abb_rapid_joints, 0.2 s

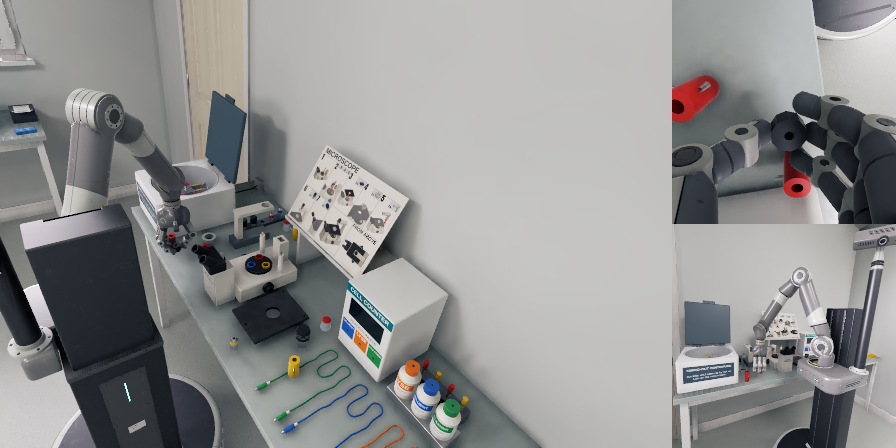R joints 50 17 -2 130 -8 38 -136, 311 -309 858, 1 0 -100, 27 96 0, 28, tips 0 -23 175, 30 16 176, 0 28 179, -30 17 176. Torso joints 700. Base. Camera -955 36 1844, 62 -55 -56, -60 -79 12
MoveAbsJ [49.6,16.9,-1.6,130.4,-8.4,37.5,-136.1], vmax, fine, tool0;
g_MoveTo 27.6;
Set_thumb [0.0,-22.6,174.9];
Set_index [30.3,16.1,176.0];
Set_middle [0.0,28.3,179.0];
Set_ring [-30.3,17.3,175.9];
Set_torso [699.8];
Set_base [0.0,0.0,0.0];

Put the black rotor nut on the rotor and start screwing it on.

MoveAbsJ [48.9,12.8,-1.2,125.3,-12.1,48.7,-139.5], vmax, fine, tool0;
g_MoveTo 13.0;
Set_thumb [0.0,-18.6,173.8];
Set_index [30.3,17.4,176.0];
Set_middle [0.0,17.8,176.0];
Set_ring [-30.3,19.9,176.9];
